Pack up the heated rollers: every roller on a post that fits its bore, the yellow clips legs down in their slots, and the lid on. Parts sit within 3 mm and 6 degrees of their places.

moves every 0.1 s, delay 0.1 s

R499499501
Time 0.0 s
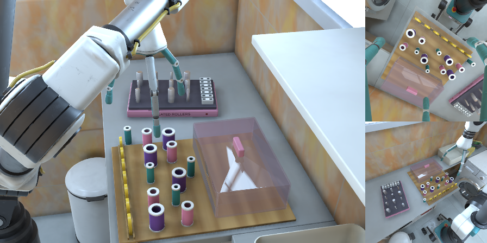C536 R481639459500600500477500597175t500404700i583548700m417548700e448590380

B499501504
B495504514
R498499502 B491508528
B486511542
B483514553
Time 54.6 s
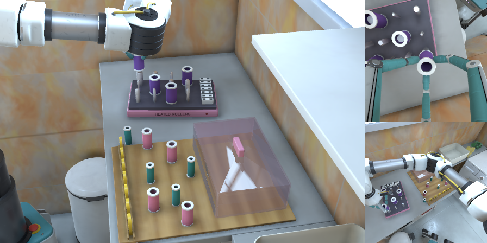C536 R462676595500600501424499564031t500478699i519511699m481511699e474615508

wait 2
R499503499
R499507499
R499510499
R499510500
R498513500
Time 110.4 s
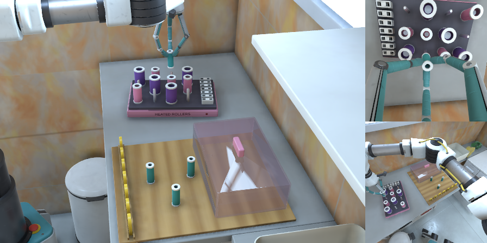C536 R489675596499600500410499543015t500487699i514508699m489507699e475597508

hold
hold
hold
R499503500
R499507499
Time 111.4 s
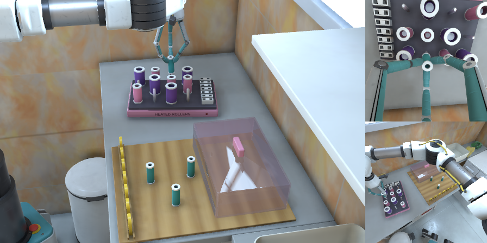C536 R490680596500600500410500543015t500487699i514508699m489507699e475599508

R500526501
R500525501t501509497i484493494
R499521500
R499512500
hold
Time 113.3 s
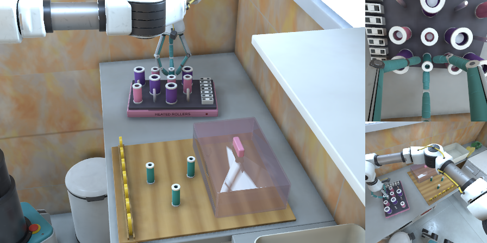C536 R490691596500600500410500543029t500480699i519512700m482511699e475605509

R498492499
R498480499
R497470489
R495466472
R494473454
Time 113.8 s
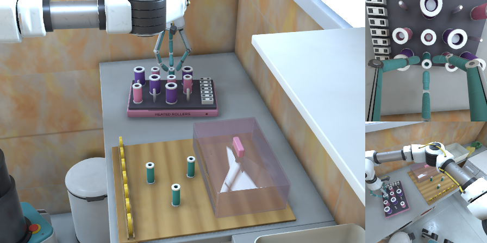C536 R490685594500600500410500543030t500479699i518511700m482511700e475603508

R492486441
R492497434
R491503431
R491505430
R490506430
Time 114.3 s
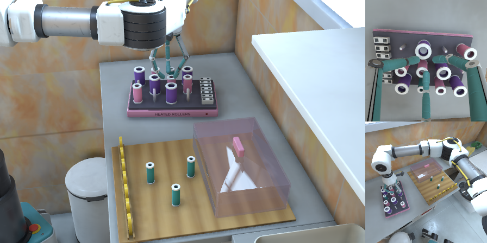C536 R488681570500600501410500543030t500479699i518511700m482511700e476600484

R490506430
R491506430
R491506430
R490506431
R490506431
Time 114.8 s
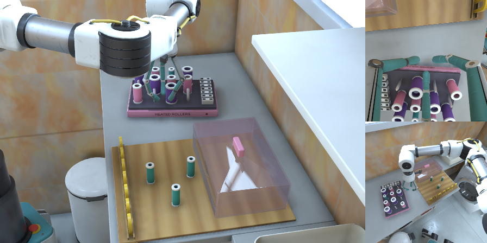C536 R485685541500600501410500543030t500479699i518511700m482511700e469601456

R491506431
R491506430499500500500
R491507430
R491506430e452499446
R491506431
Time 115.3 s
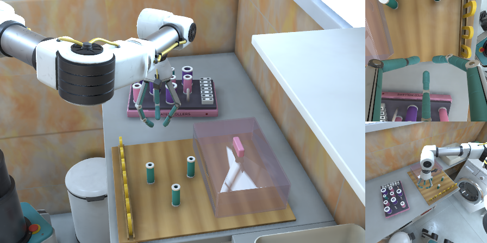C536 R482688512500600500410500543030t500479699i518511700m482511700e454601431

R490506431e448500453
R491506433e447499458
R491505440e451500465
R493505451e460500474
R495503467
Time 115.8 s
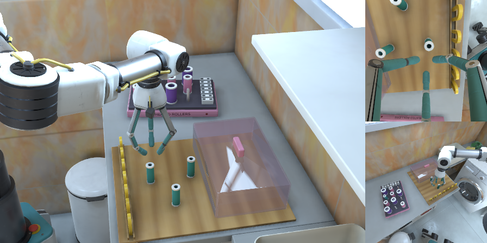C536 R479690485500600500410500543030t500479699i518511700m482511700e433601413

R497501482
hold
hold
hold
hold
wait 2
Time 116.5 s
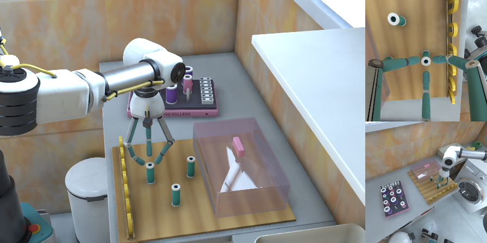C536 R478691478500600500410500543030t500479699i518511700m482511700e426600408

R499499501
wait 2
R499506501t500497500i503501500m497501500
R499514502
R499519502
R499520502i501501500
R499514501
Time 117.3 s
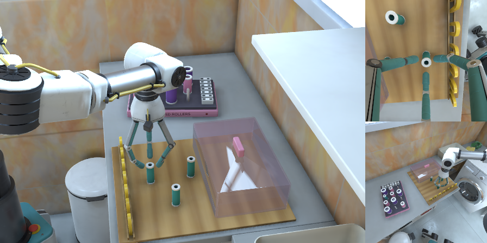C536 R478695479500600500410500543036t500476699i521512700m479512700e427600409

hold
hold
hold
hold
Rt500504500i495497500m505498500
hold
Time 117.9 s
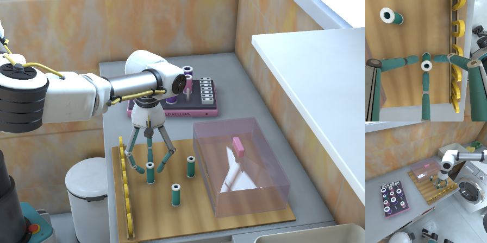C536 R478699479500600500410500543036t500476699i521512700m479512700e429600410

Rt500504500m505498500
Rt500504500i495497500m504497500
Rt500504500i495498500m504497500
Rt500504500i495497500m504497500
Rt500504500i495497500m505498500
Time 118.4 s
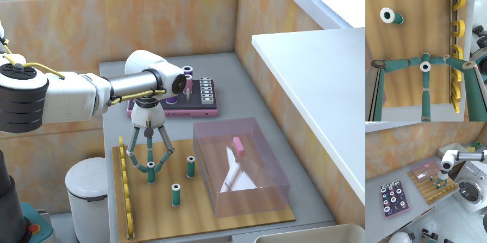C536 R478699479500600500410500543020t500483699i513508700m486508700e428600410

Rt500501500i498499499m502499499
Rt500505498i493496497m507496497
Rt500509497i488493495m512493495
Rt500511496i485492494m514492494
hold
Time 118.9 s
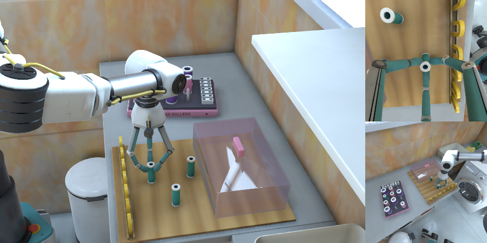C536 R478699479500600500410500543016t500484699i512507699m488507699e428600410

R499493502m513492495
R500482506t500509497
R504474517
R508472534
R513475549
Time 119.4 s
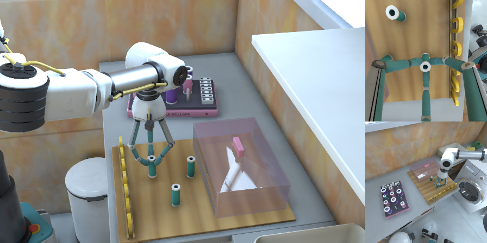C536 R479694482500600500410500543016t500485699i511507699m488507699e429600410

R516480559
R517484563
R517487565
R517487565
R517488565
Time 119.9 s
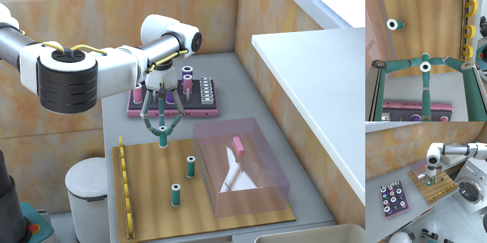C536 R486687506500600500410500543016t500485699i511507699m488507699e447600424

R517487565501500499500
R516487565e536498552
R516487565e533494555
R517487565e530494558
R517487564
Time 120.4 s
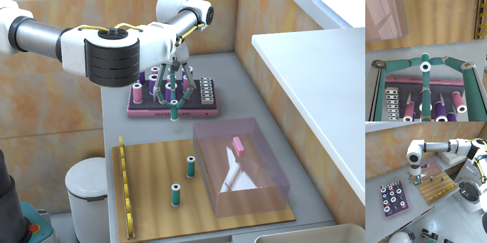C536 R494682532500600500410500543016t500485699i511507699m488507699e464600446

R517487564
R516487563i487492495m512491495
R516487562
R514488555
R511491545
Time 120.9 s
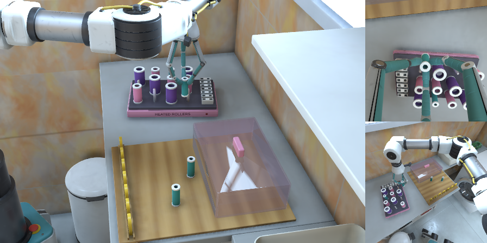C536 R501677558500600500410500543016t500484699i511507699m487507699e474599471

R507493531
hold
hold
hold
hold
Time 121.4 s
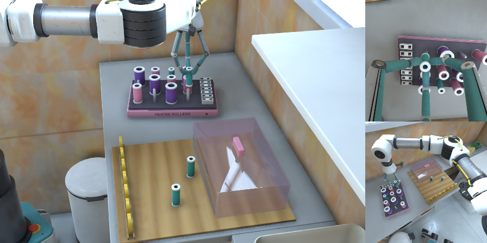C536 R504676568500600500410500543016t500484699i511507699m487507699e476598484

hold
hold
hold
R498498499
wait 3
R496502500
R495506499
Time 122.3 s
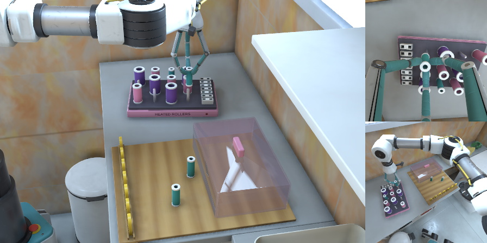C536 R504676568500600500410500543016t500484699i511507699m487507699e476598483

R495509499
R497510499
R498513499
R499516499
R499522500
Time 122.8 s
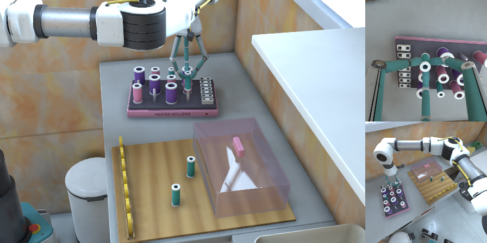C536 R503680568500600500410500543016t500484699i511507699m487507699e476600483

R499526500
R498526500
R498521500e500507502
R498512500e500503501
hold
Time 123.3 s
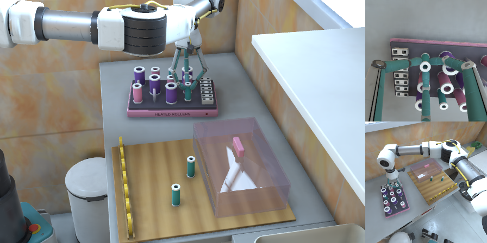C536 R503690568500600500410500543016t500484699i511507699m487507699e476603484

R498501500
hold
Ri488491495m513492495
hold
Rt500505499i494496498m507496498
Rt500501500i500501500m499500500
